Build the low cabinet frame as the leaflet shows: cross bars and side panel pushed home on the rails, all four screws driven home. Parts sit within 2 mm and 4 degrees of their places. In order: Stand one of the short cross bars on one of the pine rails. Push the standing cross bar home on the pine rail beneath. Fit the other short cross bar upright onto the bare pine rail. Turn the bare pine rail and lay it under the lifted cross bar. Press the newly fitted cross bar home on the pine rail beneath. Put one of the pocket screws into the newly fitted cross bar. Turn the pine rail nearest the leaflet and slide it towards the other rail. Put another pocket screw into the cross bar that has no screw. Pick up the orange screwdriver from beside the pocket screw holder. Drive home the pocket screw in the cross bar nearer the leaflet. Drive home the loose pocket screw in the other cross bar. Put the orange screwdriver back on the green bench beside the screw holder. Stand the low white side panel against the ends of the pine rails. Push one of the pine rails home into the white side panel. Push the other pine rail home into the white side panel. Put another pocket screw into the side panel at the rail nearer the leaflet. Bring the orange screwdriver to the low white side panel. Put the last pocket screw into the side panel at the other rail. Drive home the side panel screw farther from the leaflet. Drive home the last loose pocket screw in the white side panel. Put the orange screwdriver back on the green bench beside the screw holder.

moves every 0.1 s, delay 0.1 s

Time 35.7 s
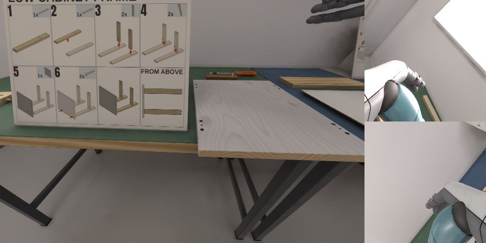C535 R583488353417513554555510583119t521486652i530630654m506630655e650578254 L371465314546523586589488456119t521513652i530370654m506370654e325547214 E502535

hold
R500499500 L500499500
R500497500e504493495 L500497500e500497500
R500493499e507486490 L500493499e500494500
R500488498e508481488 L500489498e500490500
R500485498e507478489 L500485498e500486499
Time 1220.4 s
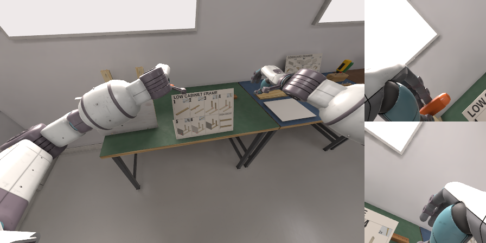C546 R594588399502585552503447585041t521527653i533588654m509589654e661566255 L474588400483584551497551414018t522463653i533425654m509424654e377591310 E502546

B517458506
B517458505
B518458505
B518457506
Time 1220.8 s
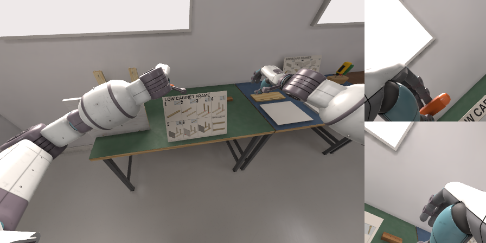C546 R594588399502585552503448585041t521527653i533588654m509589654e660566255 L474588400483584551497551414018t522463653i533425654m509424654e377591310 E502546

B518456506
B518456506
B518456506
B518456506
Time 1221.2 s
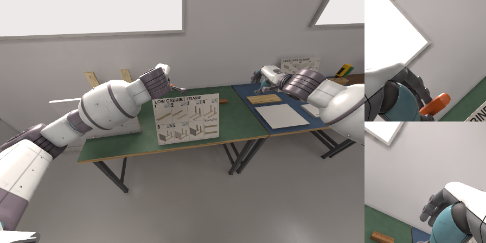C546 R594588399502585552503447585041t521527653i533588654m509589654e661566255 L474588400483584551497551414018t522463653i533425654m509424654e377591310 E502546

B518456506
B519456506
B519455506
B519455506
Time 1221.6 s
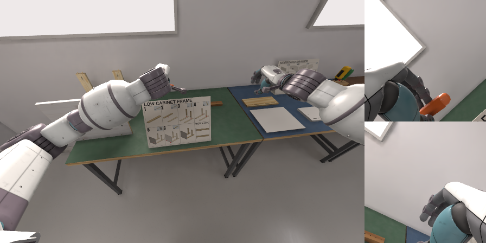C546 R594588399502585553503447585041t521527653i533588654m509589654e661566255 L474587400483584551497551414018t522463653i533425654m509424654e377591311 E502546

B518455506
B518455506
B518455506
B519455506
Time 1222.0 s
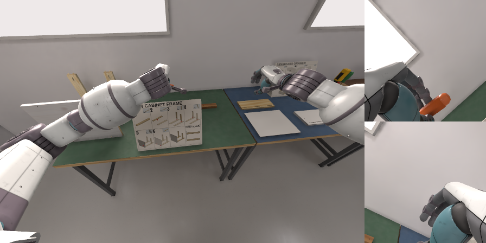C546 R594588399502585552503447585041t521527653i533588654m509589654e660566255 L474588400483584551497551414018t522463653i533425654m509424654e377591310 E502546

B519456506
B519456506
B518456506
B518456506
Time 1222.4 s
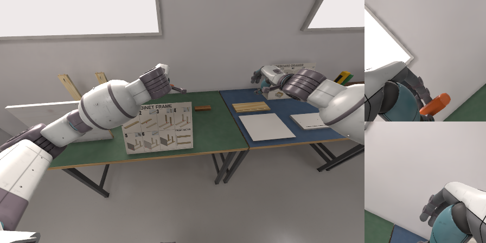C546 R594588399502585552503448585041t521527653i533588654m509589654e660566255 L474588400483584551497551414018t522463653i533425654m509424654e377591310 E502546

B518457506
B518457506
B517458506
B517458505
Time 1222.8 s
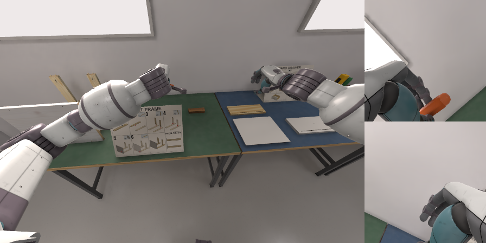C546 R594588399502585553503447585041t521527653i533588654m509589654e661566255 L474587400483584551497551414018t522463653i533425654m509424654e377591311 E502546

B517459505
B517459505
B516460506
B516461505
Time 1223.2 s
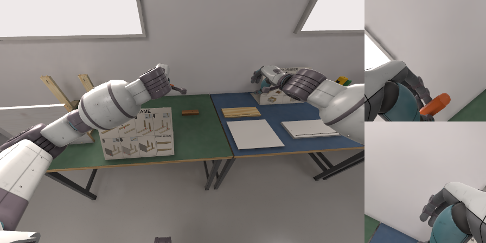C546 R594588399502585553503447585041t521527653i533588654m509589654e661566255 L474587400483584551497551414018t522463653i533425654m509424654e377591311 E502546

B516462505
B516462505
B516463505
B515464505
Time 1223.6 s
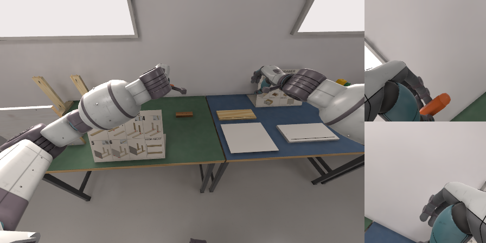C546 R594588399502585553503447585041t521527653i533588654m509589654e661566255 L474588400483584551497551414018t522463653i533425654m509424654e377591311 E502546

B514465505
B514465505
B514466505
B514468504
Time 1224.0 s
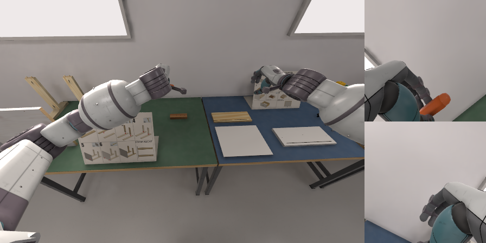C546 R594588399502585553503447585041t521527653i533588654m509589654e661566255 L474588400483584551497551414018t522463653i533425654m509424654e377591311 E502546

B513469504
B512470504
B512471504
B511472504
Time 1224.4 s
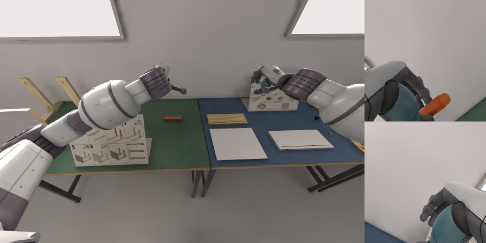C546 R594588399501585552503448585041t521527653i533588654m509589654e661566255 L474588400483584551497551414018t522463653i533425654m509424654e378591310 E502546

B511473503
B510474503
B510476503
B510477504
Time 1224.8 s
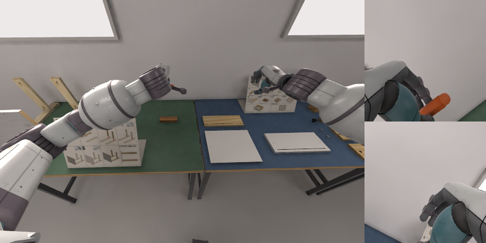C546 R594588399501585552503447585041t521527653i533588654m509589654e661566255 L474588400483584551497551414018t522463653i533425654m509424654e378591311 E502546

B509478503
B509479503
B508481502
B507482503
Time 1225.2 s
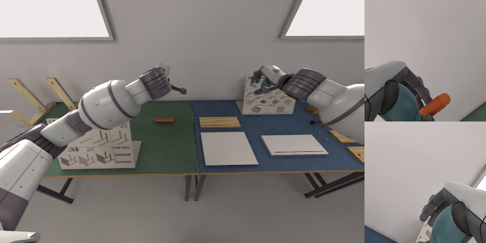C546 R594588399502585552503447585041t521527653i533588654m509589654e662566255 L474588400483584551497551414018t522463653i533425654m509424654e378591311 E502546

B506484502
B506485502
B506486502
B505487502
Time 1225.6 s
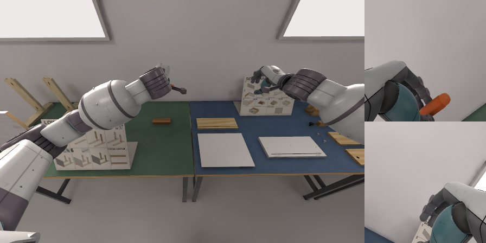C546 R594588399501585553503447585041t521527653i533588654m509589654e662566256 L474587400483584551497551414018t522463653i533425654m509424654e378591311 E502546

B505489501
B504491501
B503492501
B502494501
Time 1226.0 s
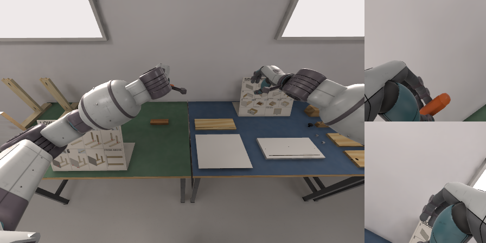C546 R594588399501585552503447585041t521527653i533588654m509589654e662566256 L474588400483584551497551414018t522463653i533425654m509424654e378591311 E502546

B502495501
B502497501
B501498500
hold
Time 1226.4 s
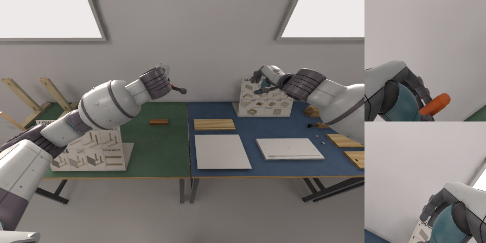C546 R594588399501585553503447585041t521527653i533588654m509589654e662566256 L474587400483584551497551414018t522463653i533425654m509424654e379591311 E502546

hold
hold
L501511505499500498500
L503524513498499497500
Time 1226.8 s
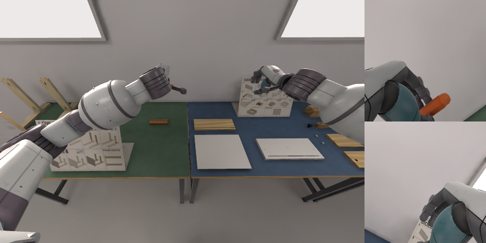C546 R594588399502585553503447585041t521527653i533588654m509589654e663566256 L475588400483584551497551414018t522463653i533425654m509424654e379591311 E502546

L504539521496499496500
L506544526495500496500e509514498
L507550527494501497500e511513499
L508550527494501499500e514512502
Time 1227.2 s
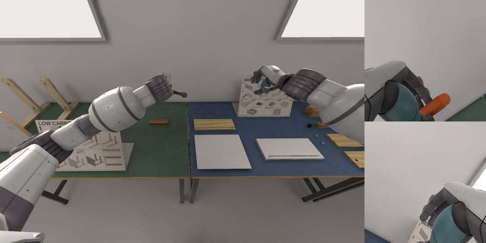C546 R594588399502585552503448585041t521527653i533588654m509589654e663566256 L477604409487588545500546411018t522463653i533425654m509424654e382597310 E502546

L508551527494500500500e517513504
L509551528494500500500e521512506
L509551529493500501500t503480494i499510497m499508498e524511508
L510550529492499502500e527509510
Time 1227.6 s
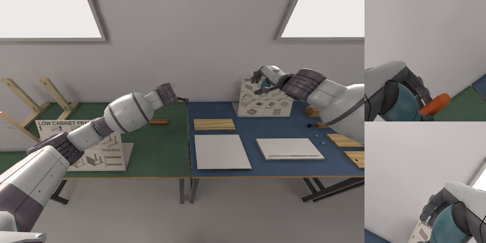C546 R594588399502585552503448585041t521527653i533588654m509589654e663566256 L480625419487592537500537407018t522463653i533425654m509424654e389601312 E502546

L509550528491499502500e530508512
L509550528490498502500e533506513
L508550529489498501500e536503514
L508551529488499501500e539501515
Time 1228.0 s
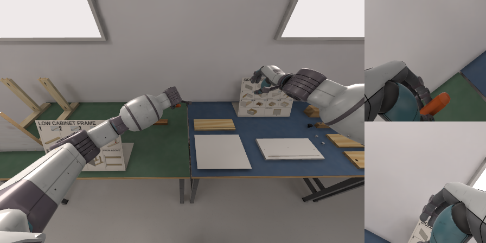C546 R594587399502585552503447585041t521527653i533588654m509589654e663566256 L483645430483596523501524403018t522463653i534425655m509424655e401605316 E502546

L506551530486500501500e542498517
R500501500 L505550528486501501500e545495518
L504542522489501501500
L502533513493501500500
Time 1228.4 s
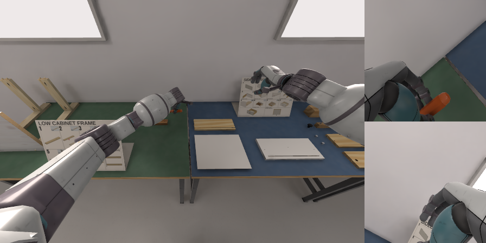C546 R594588399502585552503448585041t521527653i533588654m509589654e663566256 L485666441481598504501504400018t522463653i534425655m509424655e418604323 E502546

L501523505497501500500
L499515501
L500506500
hold
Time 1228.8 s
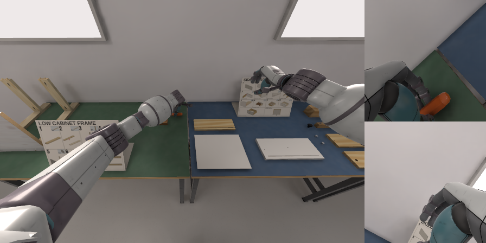C546 R594588399502585553503447585041t521527653i533588654m509589654e663566256 L485675443481598499500499400018t522463653i534425655m509424655e427604325 E502546

hold
hold
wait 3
L500499500
hold
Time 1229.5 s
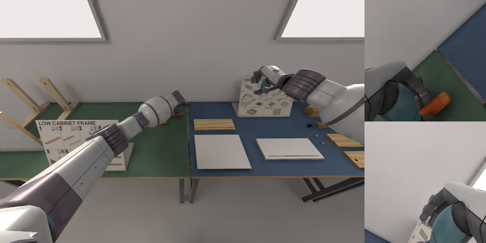C546 R594588399502585553503447585041t521527653i533588654m509589654e663566256 L486675443481598500500500400018t522463653i534425655m509424655e427605325 E502546

hold
L500502500
L500504500
L500506500
L500505500
hold
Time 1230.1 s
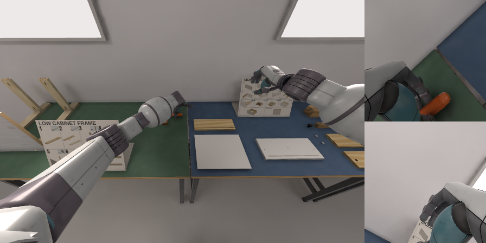C546 R594588399502585552503447585041t521527653i533588654m509589654e663566256 L486676443481598500500500400018t522463653i534425655m509424655e427605324 E502546

hold
hold
L500501500
L500503500
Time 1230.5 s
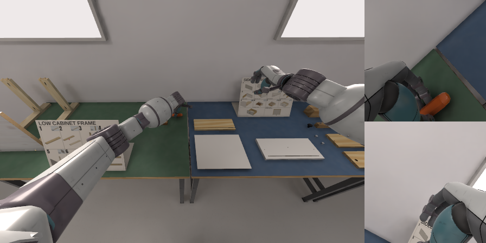C546 R594588399502585553503447585041t521527653i533588654m509589654e663566256 L486677443481598500500500400018t522463653i534425655m509424655e427605324 E502546

hold
hold
hold
L500500500t502473491i498513495m499512495
L500499500t502479493i499511496m499509496
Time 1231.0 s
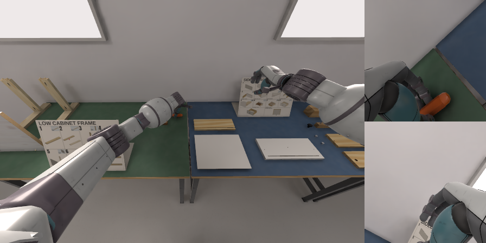C546 R594588399502585553503447585041t521527653i533588654m509589654e663566256 L486678443481598500500500400018t522463653i534425655m509424655e428605324 E502546

Lt501493498i500504499m500503499
Lt500501500i500499500m500499500
hold
L500499500t500501500i499499500m500499500
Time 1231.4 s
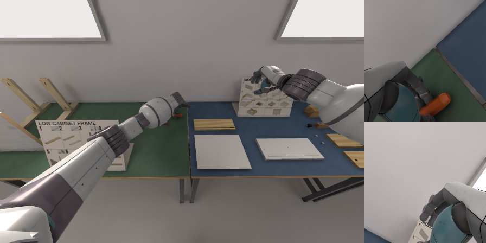C546 R594588399502585552503447585041t521527653i533588654m509589654e663566256 L486678443481598500500500400019t522464653i534425655m509424655e428605324 E502546

Li500499500m500499500
Lt500502500i500497500m500497500
Lt500507500i500490500m500492500
Lt500510500i500488500m500489500
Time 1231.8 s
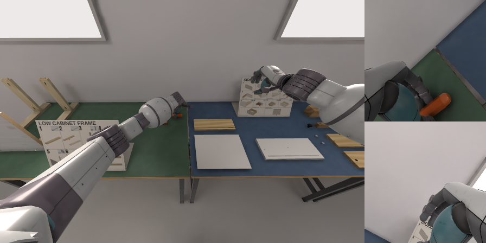C546 R594588399502585553503447585041t521527653i533588654m509589654e663566256 L486677443481598500500500400023t522466653i534423655m509422655e427605324 E502546

Lt500512500i500487500m500488500
Li500491500m500491500
Lt500504500
Lt499500500
